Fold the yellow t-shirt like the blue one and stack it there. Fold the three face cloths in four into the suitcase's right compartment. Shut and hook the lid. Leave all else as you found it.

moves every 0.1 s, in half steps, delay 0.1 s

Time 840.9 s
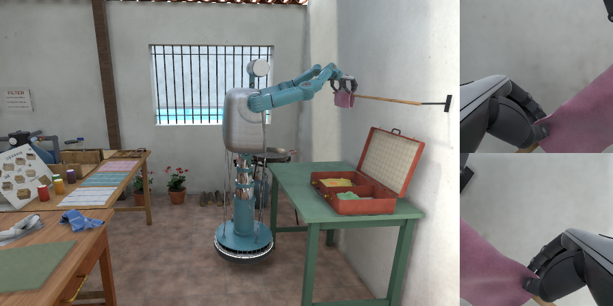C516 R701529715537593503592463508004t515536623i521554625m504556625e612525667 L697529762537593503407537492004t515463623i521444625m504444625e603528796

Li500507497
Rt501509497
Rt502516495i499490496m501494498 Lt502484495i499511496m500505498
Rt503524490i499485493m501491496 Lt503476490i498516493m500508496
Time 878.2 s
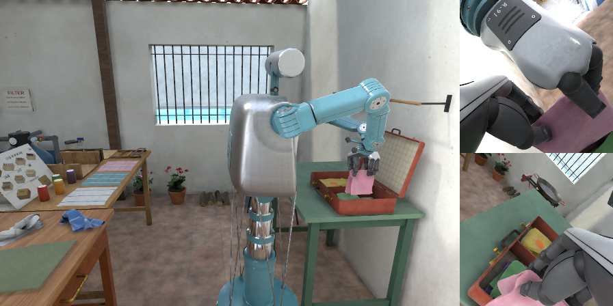C516 R647618559500600500490500600005t515528625i522548625m506550626e623521492 L666618557500600499491501600005t515469625i521449626m505449626e615554627

R507518455500502500500e503516457 L504520453502502500500
R504526463e504522467 L504524465
R501534474e505528477 L503534473
R503538477e506532481 L503538477
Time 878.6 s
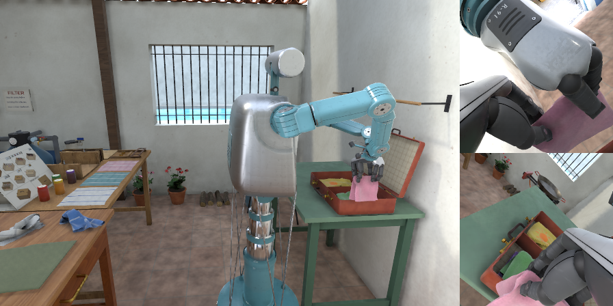C516 R647622549500600500492500600005t515528625i522548625m506550626e624525483 L667622548500600500492500600005t515469625i521449626m505449626e616558617

R503538477 L503538477
R502540486 L502540486
R500540496 L501540494
R500542500 L500542502
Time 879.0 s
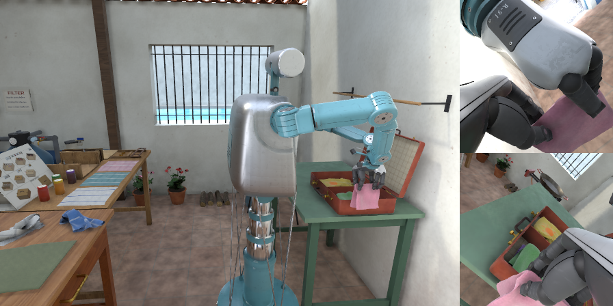C516 R648631545500600500492500600005t515528625i522548625m506550626e625532480 L668631544500600500492500600005t515469625i521449626m505449626e615563610

R500540502498500498500 L500542504
R497534512496500499500 L499534512496500499500
R497526525492500499500 L497526525492500499500
R496522533490500499500e503510542 L496522535490500499500
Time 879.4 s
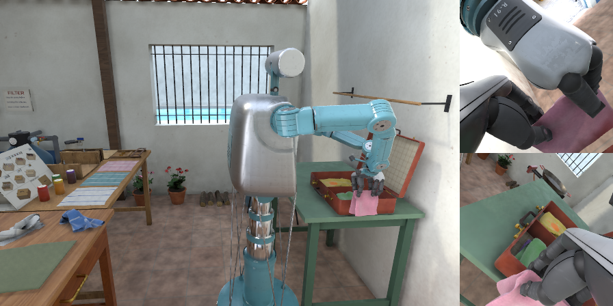C516 R648639546500600499492501600005t515528625i522548625m506550626e626538483 L668639545500600499492501600005t515469625i521449626m505449626e613569607

R496520537490500499500e501510542 L496520535490500499500m500512494
R497516539492500499500e500508548 L497516539492500499500
R495508545492500497500e499504555 L498508547492500499500
R494506551490500497500e495500555 L494508551490500499500
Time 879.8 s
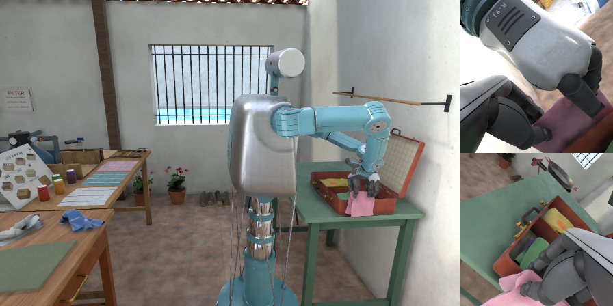C516 R647643553500600492492508599005t515528625i522547625m506549626e627540493 L667643552501600492492508599005t515469625i521449626m505449626e612573616

R494506553490500499500 L494508551490500499500
R494510551492500499500 L496510551490500499500
R494510549492500499500e490516554 L496510549490500499500
R494514547490500499500e488522552 L494512549490500499500
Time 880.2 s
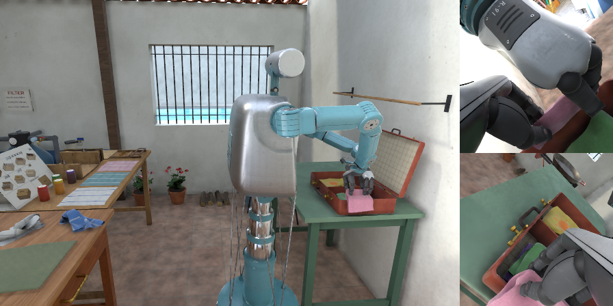C516 R646645564501599485492515599005t515528625i522547625m506549626e626541506 L666645562502599485492515599005t515469625i521449626m505449626e609576626

R496514547492500499500e486522550 L494514547492500499500
R495514543496500499500e489524538 L495516543
R496514537e491528523 L496516537
R496514533t504533488e492530517 L498514531
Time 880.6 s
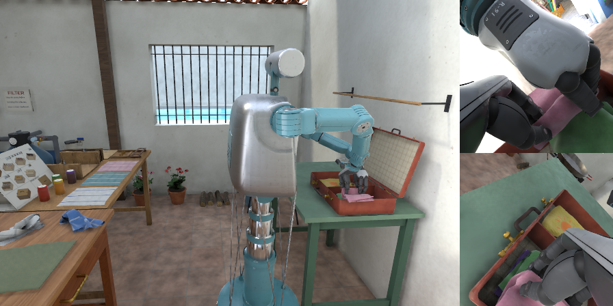C516 R645648573501598479492521598005t515527625i522547625m506549626e623546515 L665648572502598479492521598005t515469625i521448626m505449626e606579632

R497514529e492530515 L497514529
R498510518e493516511 L496510521
Re499506504
hold
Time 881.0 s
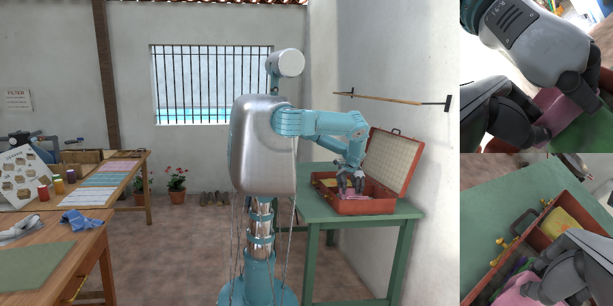C516 R645650579501598479492521598005t515528625i522547625m506549626e622552519 L665650578502598479492521598005t515469625i521448626m505449626e605580634

hold
hold
R498500502 L500502502
R499504506 L500506504
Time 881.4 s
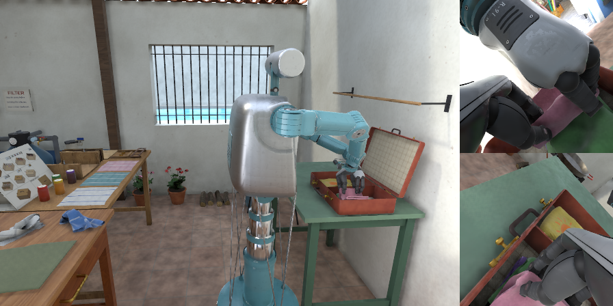C516 R645650579501598480492520598005t515528625i522547625m506549626e622552519 L665650578502598480492521598005t515469625i521448626m505449626e605580634

R499506508 L499508506
R499508510e497516504 L499508508
R499506510e496516502 L501506510
R499508508e497514504 L501508510498500502500
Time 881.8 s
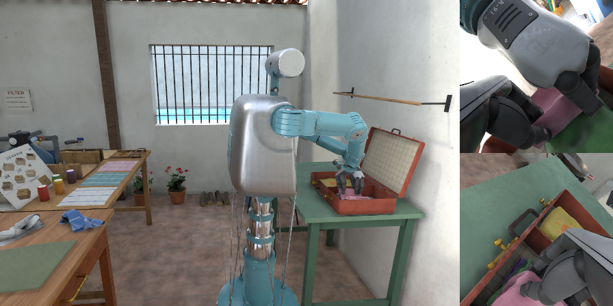C516 R645651581501598480492520598005t515528625i522547625m506549626e621554520 L665652579502598480492521598005t515469625i521448626m505449626e604581634

R499508508e495514507 L499508508
R499508510e495514507 L499508510
R499506510498502498500e495512505 L499506510
R497508508 L499510508
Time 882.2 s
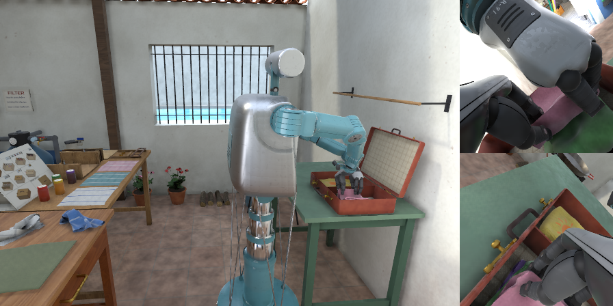C516 R645653583502598480492520598005t515528625i522547625m506549626e620557521 L665653581501598479492521597005t515469625i521448626m505449626e604581633

R501508508500500500500 L499510508
R499510508 L499510508
R499510508 L499510508
R499508508 L501510508
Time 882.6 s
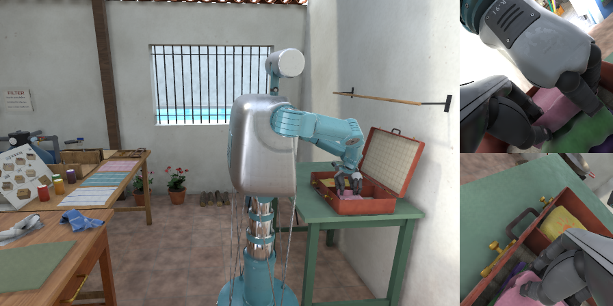C516 R645655584501598479492521597005t515528625i522547625m506549626e619560522 L664655583501598479492521597005t515469625i521448626m505449626e604582632

R499508506 L499508506
R500506504 L499506504
L500504504
hold
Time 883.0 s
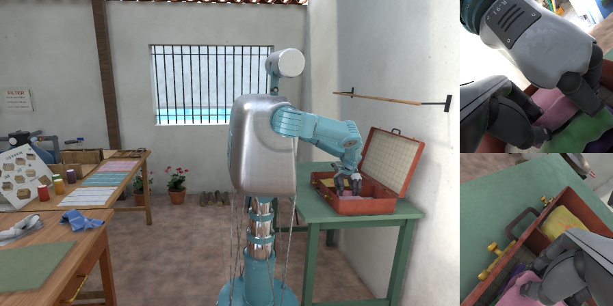C516 R645656586501598479492521597005t515528625i522547625m506549626e618563523 L664656584501598479492521597005t515469625i521448626m505449626e604583631

hold
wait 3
R500502502
hold
R498500502
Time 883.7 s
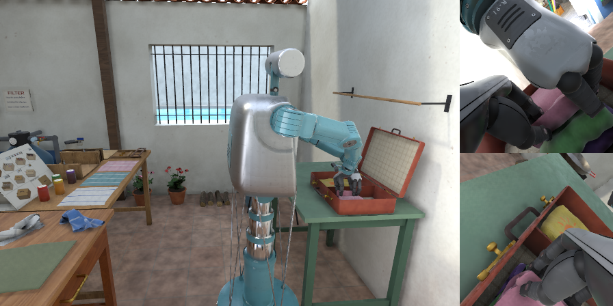C516 R645657586502598479492521597005t515528625i522547625m506549626e618563524 L664656584501598479492521597005t515469625i521448626m505449626e604583631

hold
hold
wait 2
R501500506e498510498 L499502506502500500500
R499500510e496514500 L499500510502500498500
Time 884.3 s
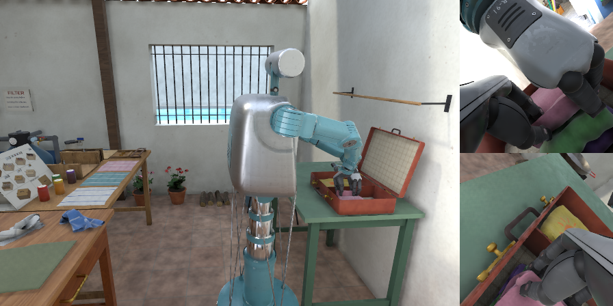C516 R644656586502598479492521597005t515528625i522547625m506549626e618563524 L664656584501598479492521597005t515469625i521448626m505449626e604583631

R499500508 L499500508
hold
hold
hold
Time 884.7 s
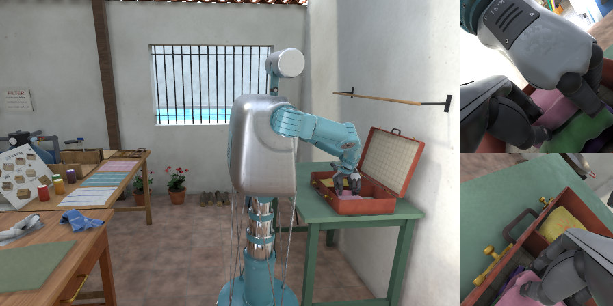C516 R644656587502598479492521597005t515528625i522547625m506549626e617565524 L664656585502598479492521598005t515469625i521448626m505449626e604583633

Rt503530490i497485493m499491495 L501500506t503470489i498518492m500509495
R500498502t502517496i499500499m499502498 L499498508t501484494i499503498m499499497
R500496502t501503499i500515501m499515499 L499498510t500500498i500489499m500491498
R500496504t501498499i500520500m499518499e499504494 L499498508t500506499i500486500m500486499
R500496502t501496499i499518498m499515499e501506492 L501496508t500507500i500484499m500486500
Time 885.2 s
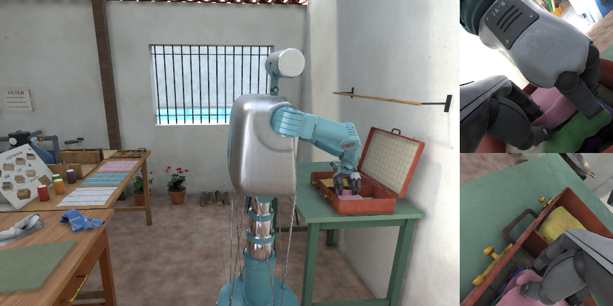C516 R644656588501598479492521597010t514529625i522553626m505555626e617564524 L664656587502598479492521598010t515468624i521444626m504444625e603583634

Ri499514498e501504494 L501496508t500507500i500489499m500488500
R500496500t500498500i500504500m500502500 L499496508t500502500i500493498m500492500
R500496502i500499501 L499496506i500500499
Rt500505500i500500501 Lt500497500i500499500m500497500
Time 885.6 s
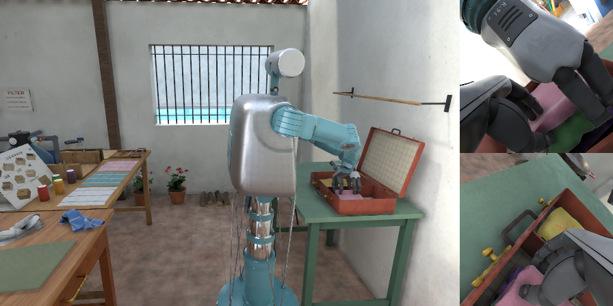C516 R644655588501598479492521597031t515525624i521572624m504570625e617565523 L664655589502598479492521598032t515476624i521428625m504428625e603582635

Rt501512498i500497499m500498499 Lt501489498i500505500m500503500
Rt501518496i500493498m500496499 L500500500t500500501i500499501m500501500
Rt501512497 Lt500503501i500502501m500504501
Rt500504499i500498500 Lt500498500i500501500m500501500
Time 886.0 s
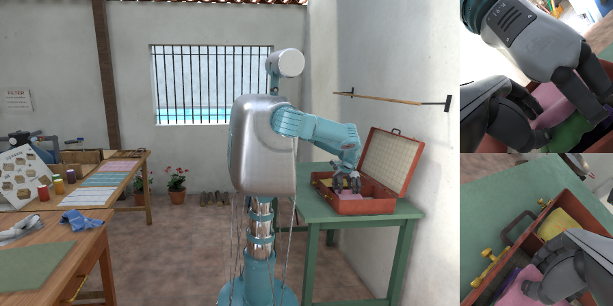C516 R644655588502598479492521597017t516535622i521567624m504567624e617565523 L664655589502598479492521598025t515470624i521430625m504429625e603582636

Rt500497502i500501501 Lt501486496i500508498m500504499
Rt499496502i500502501m500500501e501512490 Lt501483495i500509498m500505498
Re500524484 Lt501492498i500505499m500503499
Rt500498500m500499500e498528482 Lt500501501i500500501m500500501
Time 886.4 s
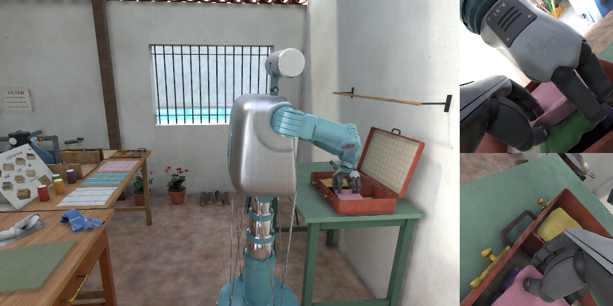C516 R644655588502598479492521597015t516536623i521567625m504566624e617566522 L664655589502598479492521598013t516462622i521435624m504432624e603582636

Rt500498500m500499500e496528484 Lt500504502i500499501
Re494528487 Lt500504501
Ri500501500e493530489 Lm500501500
Re491530489 Lt500502501
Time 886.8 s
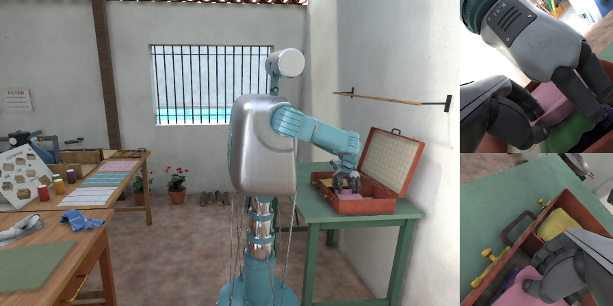C516 R644655588501598479492521597017t515534623i521567625m504565625e617572519 L664655589502598479492521598016t516464623i521434625m504432625e603582636

Rt500499500e489532491 Li500499500
Rt500498501e487530494 Lt500502501
R499494504510498501500 L499494508510500501500
R499484508524498501500 L498482518523500503500
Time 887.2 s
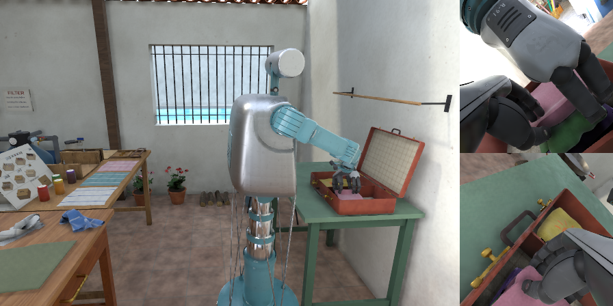C516 R644655588501598479492521597019t515533624i521568625m504565625e614578517 L664655589502598479492521598019t516467624i521434625m504433625e603582636

R499474510528500501500 L499474522529500505500
R497468512527500503500 L497470523527498503500
R497466508519500504500t500497500i500498500m500501500 L498464518516500502500t500504500i500501500m500501500
R496462500t500494500i500500501m500503500e507498475 L497460512506500501500t500507500i500498500m500499500
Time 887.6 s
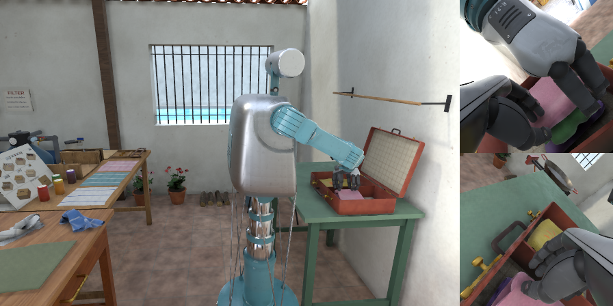C516 R644650591501600497492503600020t515532624i521568625m504565625e616581509 L664650594500600497492503600020t516468624i521433625m504433625e604575642

R499464494 L499462506
R500478496i500501500
L500494500
hold
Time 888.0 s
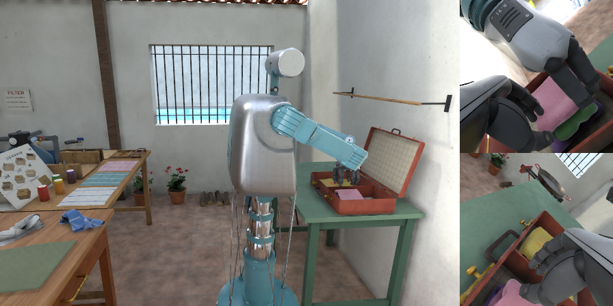C516 R644643591500600500492500600027t515526624i521568626m504568625e617580505 L663643596500600500491500600027t515474624i521432625m504432625e604571646

R500500498
R498486482500512500500 L499486510500488500500
R495470462500526500500 L497470523500474500500
R493466457500530500500 L497466527500472500500
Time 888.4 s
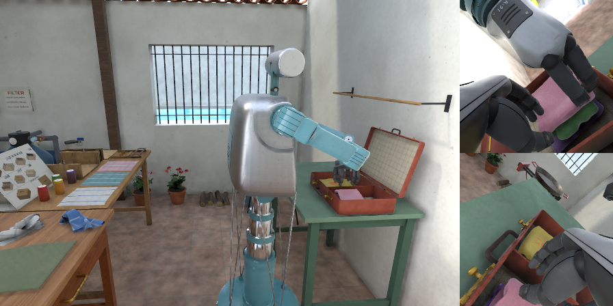C516 R644641588500600500498500600027t515526624i521568625m504568625e618579502 L664641597500600500486500599028t515475624i521431625m504432625e603570648

R489474463500524500500 L496472519500476500500
R489478475500518502500e491520461 L498478516500480500500
R491478477500518502500e454578473 L498478518500480500500
R494472465500524500500e418622488 L499470522500476500500
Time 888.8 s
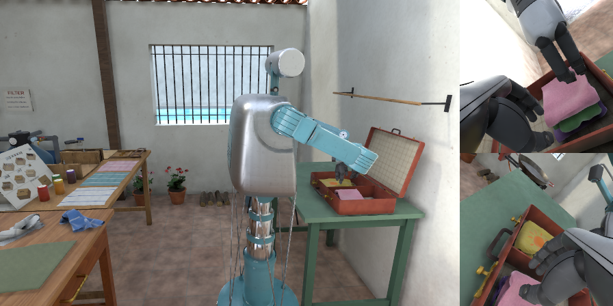C516 R641635581500600501514499599027t515526624i521568625m504568625e619578490 L663636601500600500469500595028t515475624i521431625m504432625e599566656

R496466450498532500500e400624502 L497462527500470500500
R495462444498536500500e399604518 L495462529500466500500
R493460444498538500500e407580532 L496460531500464500500
R491460445498538500500e414560541 L495458529498464500500
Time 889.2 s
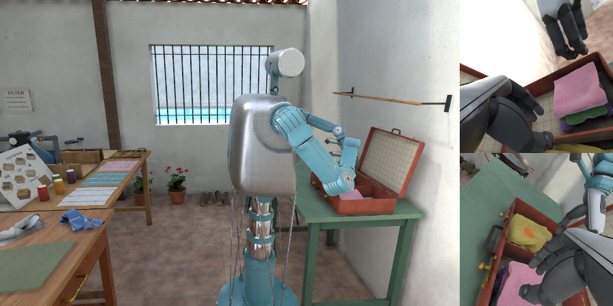C516 R640628571500600501537499593027t515526624i521568625m504568625e600602490 L662628607500600500448500586028t515475624i521431625m504432625e595559664

R491462447498534500500e427544543 L495460527498466500500
R494476465498522500500e456524532 L496474519500478500500
hold
hold
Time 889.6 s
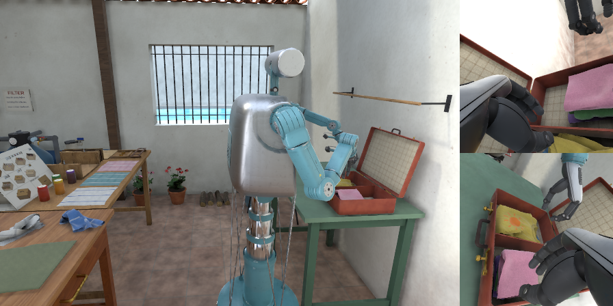C516 R638621562500600501555499583027t515526624i521568625m504568625e586612497 L662621612501600500432500574028t515475624i521431625m504432625e590553670

R498500502498500500500
hold
hold
R486510504505490489500t500501500i500499500m500499500 L516466502495486495500t500503500i500498500m500497500
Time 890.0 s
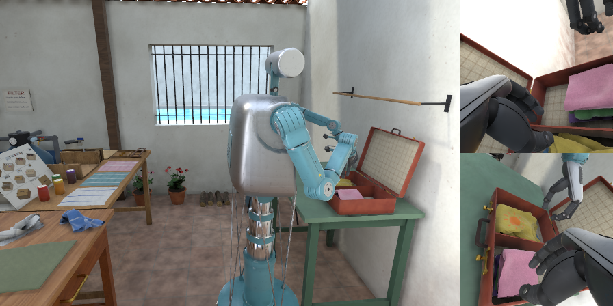C516 R638621562500600500555500583027t515526624i521568625m504568625e586612498 L662621612500600500432500574028t515475624i521431625m504432625e590553670

R470522506511482478500 L533430504493474489500i500497500e497466506
R460526505515478474500 L538412501490468487500
R460524505515478474500 L538414501490468487500
R464526504515478474500 L541414503490468487500
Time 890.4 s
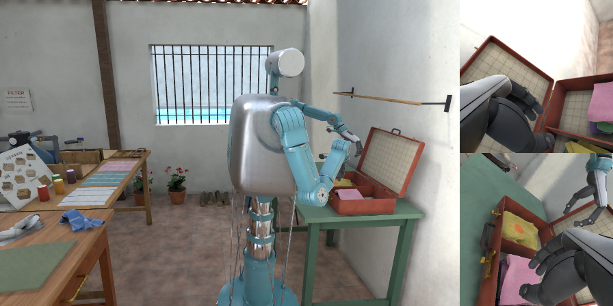C516 R633625564514599508544486589026t515526624i521567625m504567625e578615492 L668607612508600495421509560033t515477624i521429625m504429625e589548671

R465526506515478474500 L541416503492468485500
R462526505515480474500 L538416501492468485500
R462526505515480474500e444506456 L540416501492468485500
R465530508515484476500e438504469 L557424503494468487500e522474481
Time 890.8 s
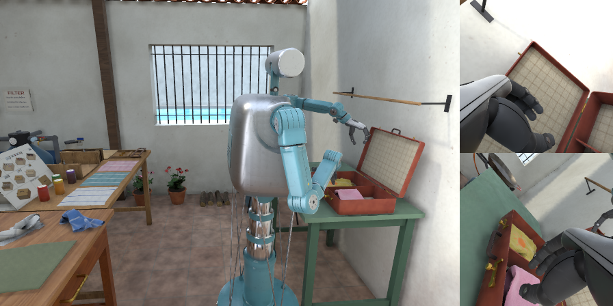C516 R625630566531593522525470592026t515527624i521567625m504567625e566618482 L677589612520598492410521539034t515477624i521429625m504429625e589543671

R471532512515488476500e442502475 L571436505496470486500e534476468
R473534513515490476500e456498471 L579440504498470486500
R471536512517490478500e471494463 L581440504498470484500
R469534512517490478500e481492462 L581438502498470484500
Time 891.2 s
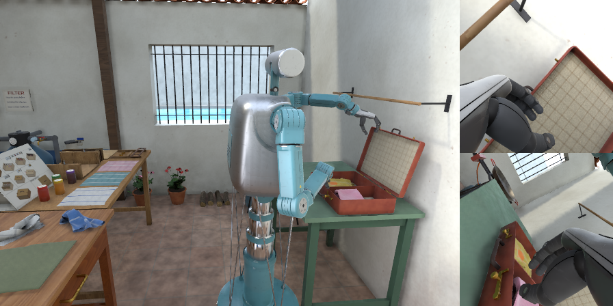C516 R620637569544583535510457590026t515527624i521567625m504567625e555619476 L693575613531595495407531518034t515477624i521429625m504429625e595538665

R469534514517490478500e490492467 L581440504500470484500
R471534514517492478500e503490471 L581440504500470486500
R475532511515492478500e520488469 L575444503500472486500
R487520506e524492479 L547464502501482490500
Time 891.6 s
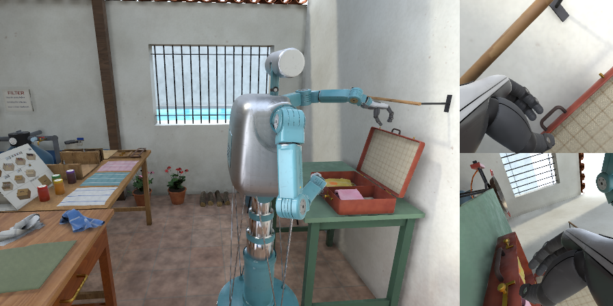C516 R614643572554570547497446584025t515527624i521567625m504567625e552617469 L710562614540591501409541497034t515477624i521429625m504429625e605534652

R496508500503498496500 L518488502
hold
hold
hold
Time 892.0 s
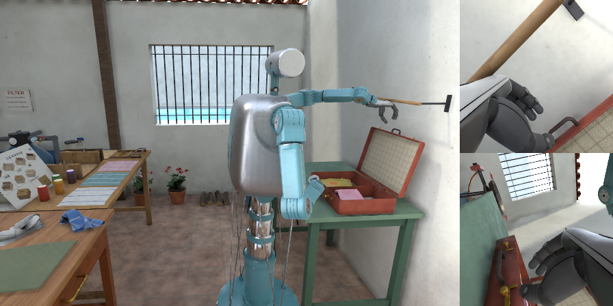C516 R613645573556566550493444583025t515527624i521567625m504567625e555616466 L714560614544590504410544492034t515477624i521428625m504429625e608533647

hold
R498498500
hold
hold
hold
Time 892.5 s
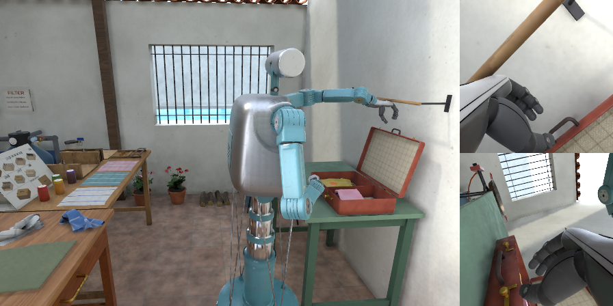C516 R613645573556566550493444582025t515527624i521567625m504567625e555616466 L715560614544590504411544492034t515477624i521428625m504429625e608533647

L498500500498502502500t500495500i500504500m500504500
L500508500
L500518500t500495500m500504500
L500526500t499500500i500499500m500499500
L506524499t500494499i500503500m500502500
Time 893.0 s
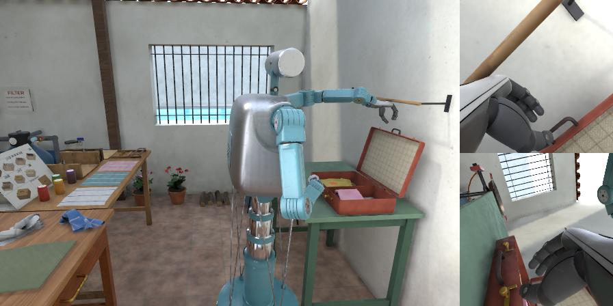C516 R612645573556566550493444582025t515527624i521567625m504567625e555616466 L715561614544590503411544493025t515473624i521432625m504433625e608534647

L510518501t500499500i500501500
L512514501t500496499i500502500m500501500
L514514500t501489497i500507498m500504499
L514514500t500501500i499500500m500501500
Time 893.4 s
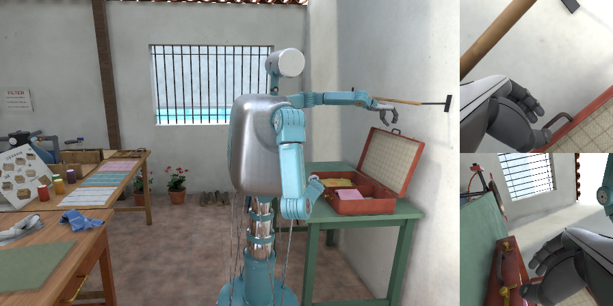C516 R613645573556566550493444582025t515527624i521567625m504567625e555616466 L716565614543590503410543493021t515470624i521433625m504434625e609536645

L514514502t500496499i500503499m500502499
L518514502500500502500t499507502i500498501m500499501
L522512501499500504500
L526512501499500506500i500498501
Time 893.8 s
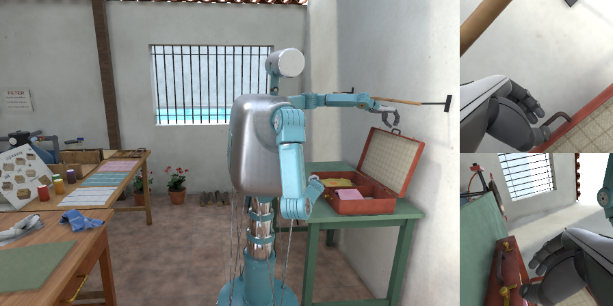C516 R613645573556566550493444583025t515527624i521567625m504567625e555616466 L720568614543590503410543493015t515466623i521437624m504436625e611538642

L525512503
L518514502500500502500
L514514502500500502500
L514516500500500502500
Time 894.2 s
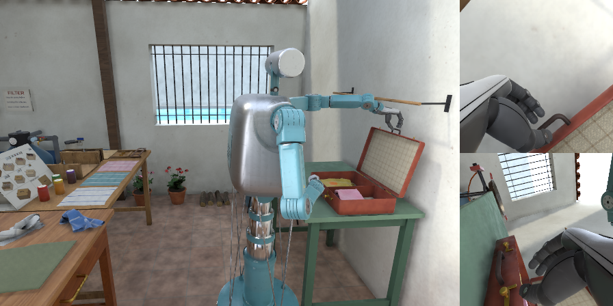C516 R613645573556566550493444582025t515527624i521567625m504567625e555616466 L724571614540592503408540493021t515471624i521435625m504435626e614540634

L512516501500500502500
L508510501
hold
hold
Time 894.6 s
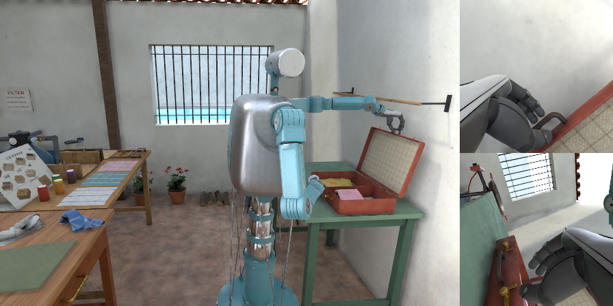C516 R613645573556566550493444582025t515527624i521567625m504567625e555616466 L727574614538592503408538493021t515471624i521435625m504435626e615542629

hold
L500502500t500495500i500504500m500506500
hold
Lt500495500i500505500m500506500
Lt500495500i500505500m500506500
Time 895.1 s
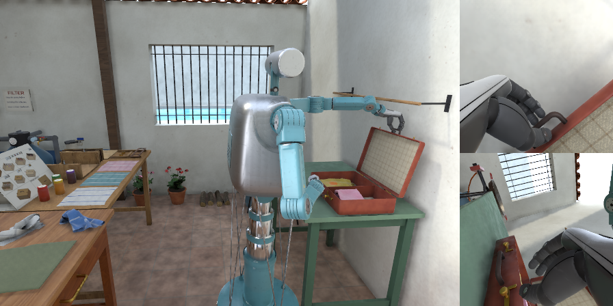C516 R613645573556566550493444582025t515527624i521567625m504567625e555616466 L727574615538592503408538493014t515468624i521438625m504439626e615542629

Lt500496500i500505500m500506500
Lt500496500i500505500m500506500
Lt501500500i500505500m500505500
Li500505500m500501499
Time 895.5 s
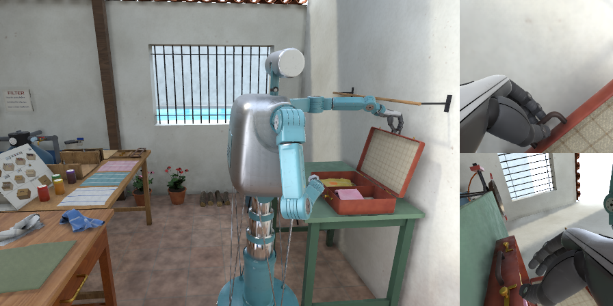C516 R613645573556566550493444582025t515527624i521567625m504567625e555616466 L727574615538592503408538493004t515464625i521443625m504446626e615542629

Lt500496499i500502499m500503498
Lt500488497i500504498m500504498
Lt501482494i499507496m500506497
Lt502482493i499509496m501507497
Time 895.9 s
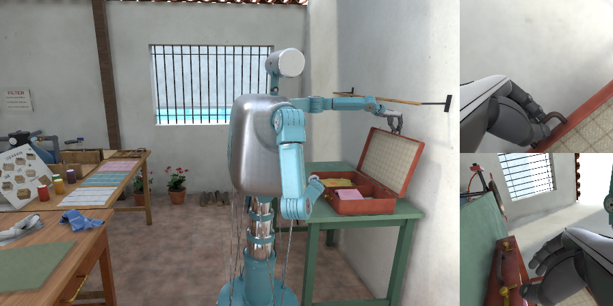C516 R613645573556566550493444582025t515527624i521567625m504567625e555616466 L727575615538592503408538493001t515463625i521447625m504447626e615542629

Li499509496m501508496
L502498500
Lm500506497
L502500500
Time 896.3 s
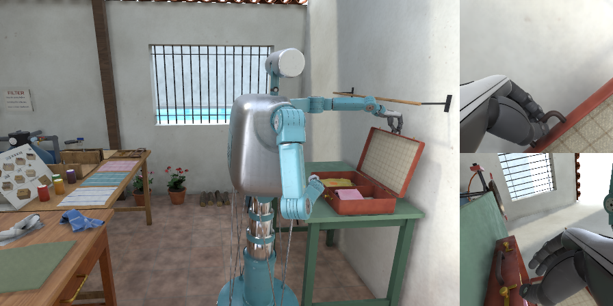C516 R613645573556566550493444582025t515527624i521567625m504567625e555616466 L727575615538592503408538493000t515461624i521448624m505449625e615542628

hold
hold
hold
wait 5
L479494496500500498500
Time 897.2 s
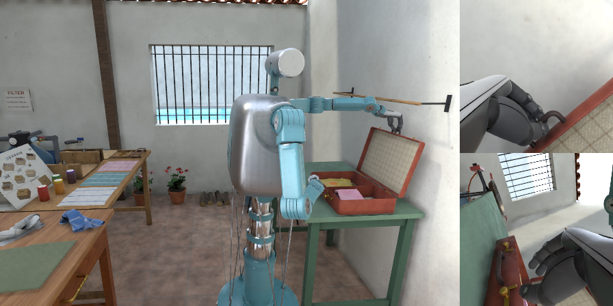C516 R612645573556566550493444582025t515527624i521567625m504567625e555616466 L727575615538592503408538493000t515461624i521448624m504450625e615542628

L457488495501500494500e470478586
R498500500 L443486495501500492500
L441488493501500492500
L443490493501500494500
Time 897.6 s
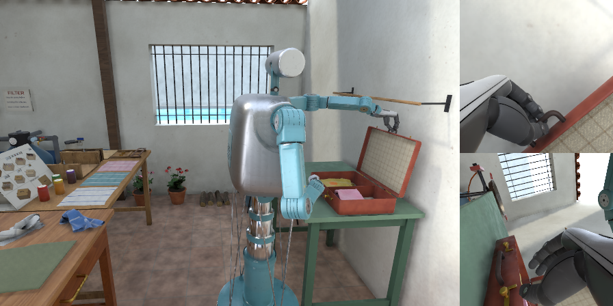C516 R613645573556566550493444582025t515527624i521567625m504567625e555616466 L720574614542591503409542493000t515460624i521448624m504449625e611539641

L443490493501500494500
L443492493501500492500
L443494493499500492500e473500542
L443496493499500494500e472496538
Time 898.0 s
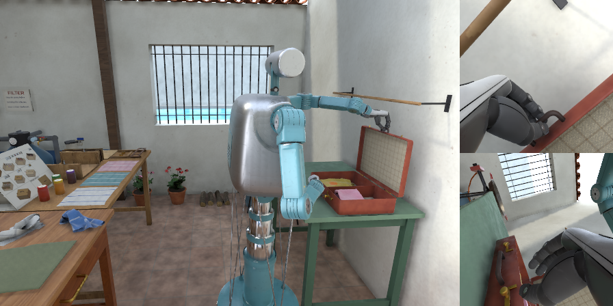C516 R613645573556566550493444582025t515527624i521567625m504567625e555616466 L708573613547588504412547493000t515460624i521448624m504449625e605540653

L443496493501500496500
L443498493501500496500
L445500493500500496500
L445500493499500494500
